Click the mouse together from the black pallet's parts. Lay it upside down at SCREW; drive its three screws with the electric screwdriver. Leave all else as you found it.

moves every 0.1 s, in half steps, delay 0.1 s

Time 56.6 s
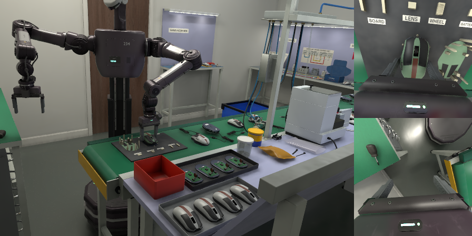C519 R326617577500600500597500524110e295522639 L472656608500600500419500441074e526547640

hold
L501498502
hold
L501500502
L501502502500498500500
hold
L499504503
L499504503
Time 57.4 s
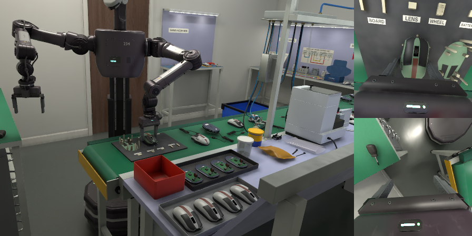C519 R326617577500600500597500524110e295522639 L472656608500600500419500441074e526547639

L501504502
L501504502
L502504503
hold
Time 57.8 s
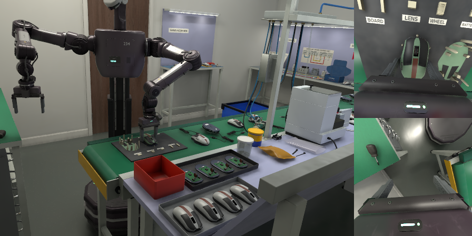C519 R326617577500600500597500524110e295522639 L471657608500600500419500441074e526548639

hold
L501504502
L501506502
L501512502
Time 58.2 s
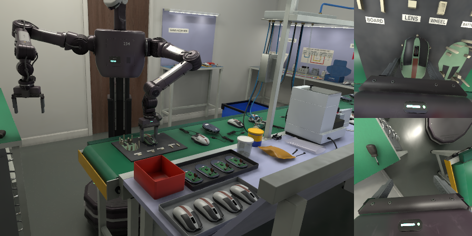C519 R326617577500600500597500524110e295522639 L471657608500600500419500441074e526548639

L501518502
L501524502
L502526503
L502526503
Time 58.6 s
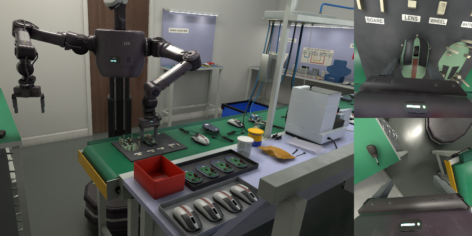C519 R326617578500600500597500524110e295521639 L471658608500600500419500441074e525548639

hold
L502518503
L502510503
L502504503
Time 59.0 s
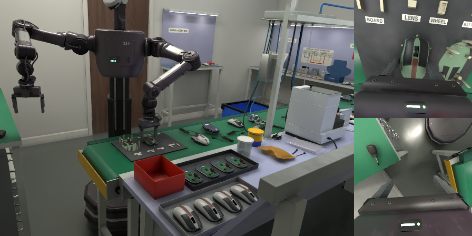C519 R326617578500600500597500524110e295521639 L471658608501600501419501441074e525548638

L502500503
hold
hold
hold
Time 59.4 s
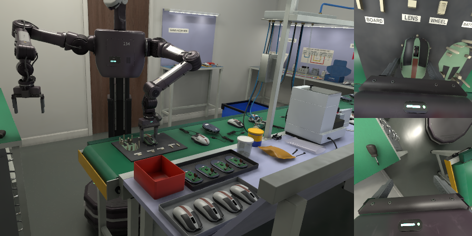C519 R326617577500600500597500524110e295522639 L471658608500600500419500441074e526548639

hold
L501504502
L501508502
L501514502
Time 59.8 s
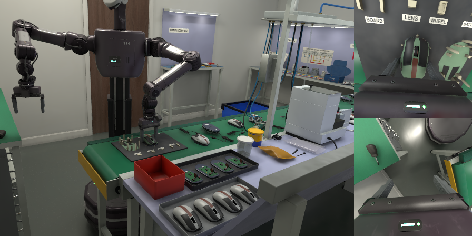C519 R326617577500600500597500524110e295522639 L471658608501600500419501441074e526548639

L501520502
L501526502
L502530503
Le496510498
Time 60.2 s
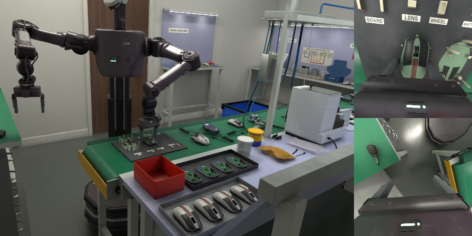C519 R326617578500600500597500524110e295521639 L471658608501600501419501441074e525548638

L502528503
L502522503
L502514503
L502508503
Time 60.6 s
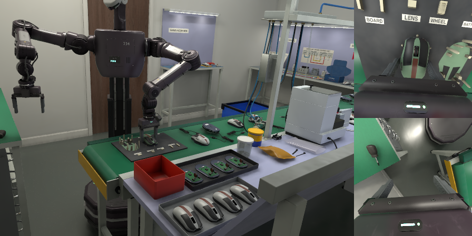C519 R326617578500600500597500524110e295522639 L471658608501600500419501441074e525548638

L502502503
hold
hold
hold
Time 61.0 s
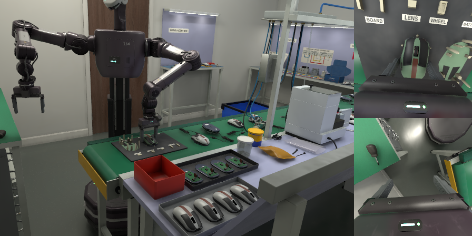C519 R326617577500600500597500524110e295522639 L471658608501600500419501441075e525548639

hold
R500498504500500500480 L501500502
L501494502
L501482502
R503498505499498498500e502492499 L501466502
R515498505495494492500e500490507 L499450503
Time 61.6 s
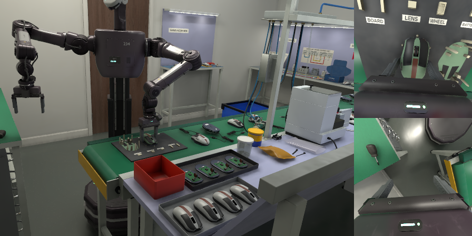C519 R326617577500600500597500524110e295522639 L472656608500600500419500441075e526547639

R533498503490488485500e495494518 L499438503
R559498503483478473500e494486528 L500436500496504500500
R580496503476468463500e496480534 L496442498491510504500
R592494502472464456500e497482533 L488454489478520510500
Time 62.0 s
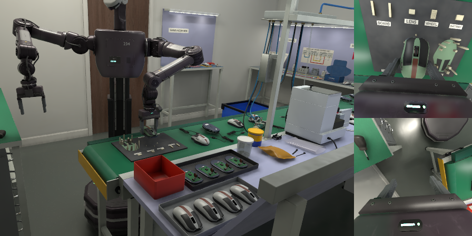C519 R333617577513599494594490534090e294519643 L471644608500600499419499442075e529540641

R595494503472464454500 L481466481465530513500
R594494501473464455500 L476474477458538515500
R594494501472462456500 L472476475454540518500
R593492504471462455500 L470476476453540519500
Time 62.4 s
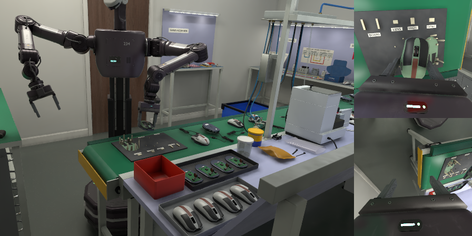C519 R353616577547587483574472561090e293517649 L467636604489597477409481463075e536538651

R591490505472464454500 L471474478453542519500
R590490506473464455500 L473472480453542519500
R591490508473464455500 L471470478453540519500
R588490507473464455500 L471470481453540519500e512512545
